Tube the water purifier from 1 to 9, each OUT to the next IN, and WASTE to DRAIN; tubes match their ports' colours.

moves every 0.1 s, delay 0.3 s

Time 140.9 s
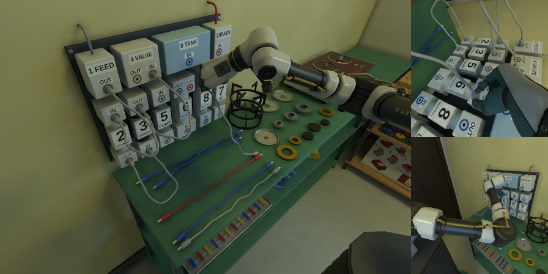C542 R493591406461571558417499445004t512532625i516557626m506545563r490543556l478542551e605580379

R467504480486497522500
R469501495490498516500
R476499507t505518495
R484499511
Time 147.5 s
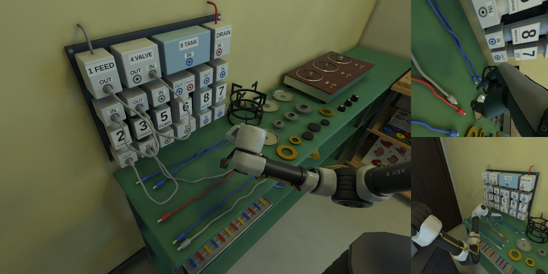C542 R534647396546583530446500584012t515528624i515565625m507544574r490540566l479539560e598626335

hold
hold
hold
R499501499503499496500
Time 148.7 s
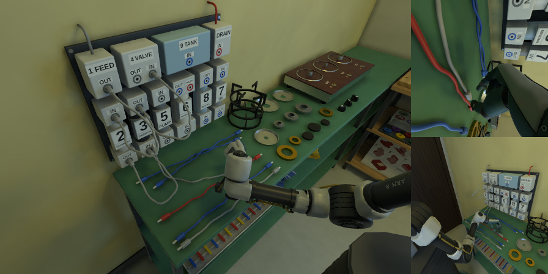C542 R534658396563565543444500583012t515528624i515565625m507544574r490540566l479539560e591629326

R496502506
R494499510
R492499511
R495500507
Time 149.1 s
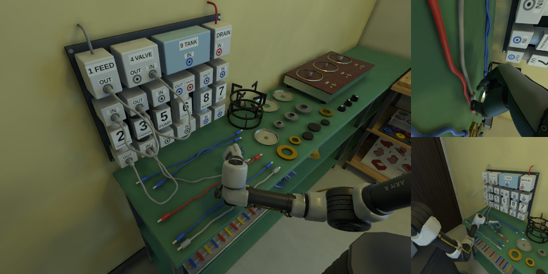C542 R534662397565561545443500582012t515528624i515565625m507544574r490540566l479539560e589629325

R498501502
R501502498t501501500
R502503497t502501500
R502502497
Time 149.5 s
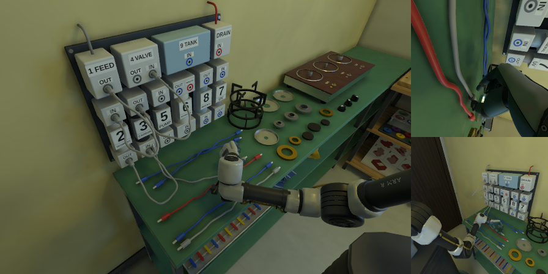C542 R531662400565561545443500582012t514527624i515565625m507544574r490540566l479539560e587628327

R501500498
hold
hold
Rt500505500i500496500
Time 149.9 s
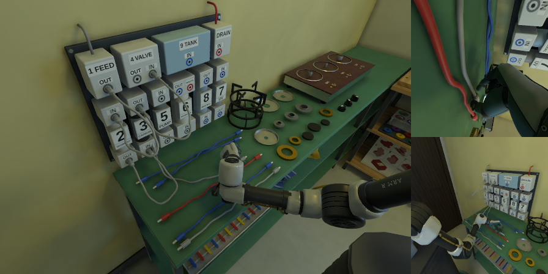C542 R532663400565561545443500582012t515528624i515565625m507544574r490540566l479539560e587628326

R501499499
Ri501496500
Rt500504500i501495500
Rt500504500
Rt500502499i500498499
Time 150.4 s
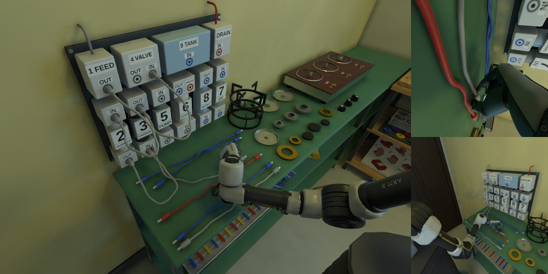C542 R532663400565561545443500582007t515531624i515563625m507544574r490540566l479539560e587628326

Rt501508497i501493497m500500498r500500498l500501498
Rt501513495i502488495m500500497r500500497l501500497
Rt501514496i502487496m500500497l501500497
Rt501513496m500500497r500500497l501500497
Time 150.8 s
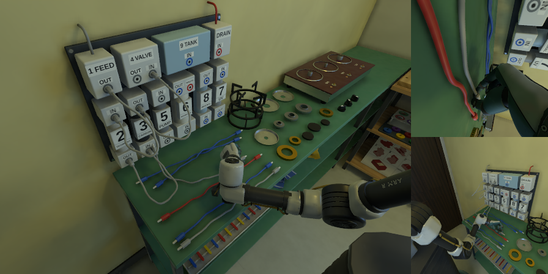C542 R532664400565561545443500582005t515533625i516561626m507544574r490540566l479539560e587628326

Rm500500497r500500497
Rm500500497l500500498
Rm500500497r500500497l500500498
R500496499
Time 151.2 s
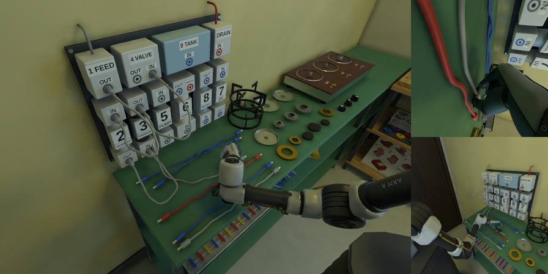C542 R532664400565561545443500582003t515534624i516560625m507544570r490540562l479539556e587628326

R500487499m500500497r500501497l500501498
R501475499
R505464502500500499500m500500497
R512457505500500496500i502487495m500500497r500501499l500501499
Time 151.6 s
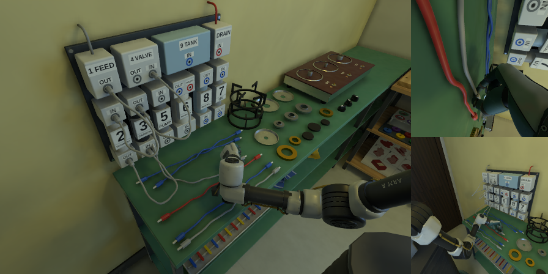C542 R532663400565561545443500582003t515534624i516560625m507544567r490540559l479539553e587628326

R525454511499499492500
R537455517499498488500
R543455521498496485500m500501499r500501499l500501499
R543452522498495482500
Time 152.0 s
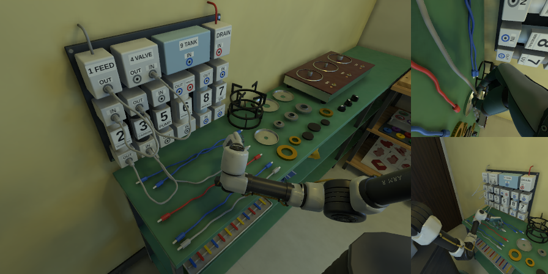C542 R537646402568558545443504582003t515534624i516560625m507544563r490541557l478541552e591626333

R539449522500494481500
R533446522501493480500
R523442522502492481500
R513438521503492482500
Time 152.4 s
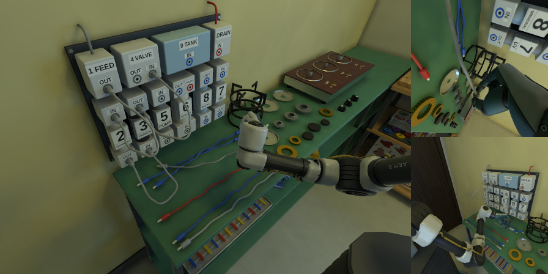C542 R554627412576542550440518578003t515534624i516560625m507545562r490542556l478542551e606618350

R502436520504491484500
R493434518504491486500
R486435516504491490500
R483435514504491493500
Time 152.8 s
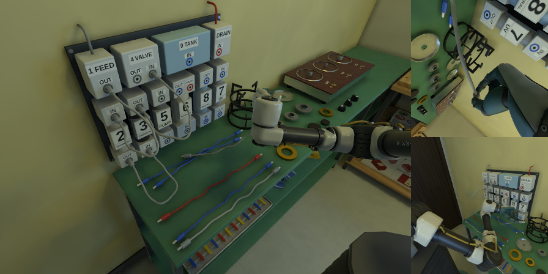C542 R561602422577520560437531571003t515534624i516560625m507545562r490542556l478542551e613600367

R481434512503490495500
R479434511502488496500
R475438508498485498500
R470446505493481498500
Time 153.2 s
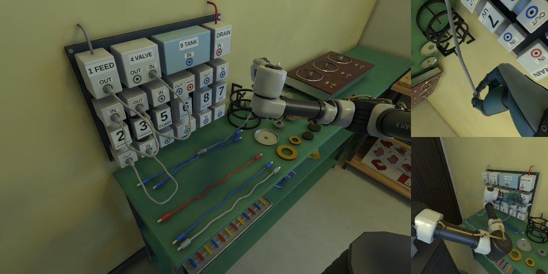C542 R554576429570508571432535564003t515534624i516560625m507545562r490542556l478542551e608588375

R463472497486476498500
R457501490481473498500
R455524485479472499500
R454535483478472500500
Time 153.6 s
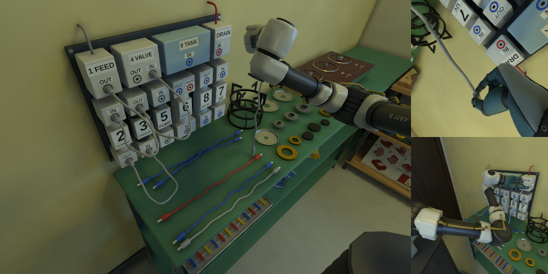C542 R542556431551514585419542541003t515534624i516560625m507545562r490542556l478542551e597584377

R454540481477472502500
R454542479477473505500
R454540477477476510500
R454537474476478515500
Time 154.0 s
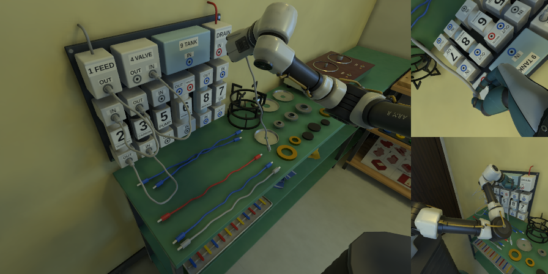C542 R522570425516540590413548494003t515534624i516560625m507545562r490542556l478542551e597582378

R454532471476482521500
R455527468476486525500
R457522463477489527500t502512496r499501500
R459518460478491528500
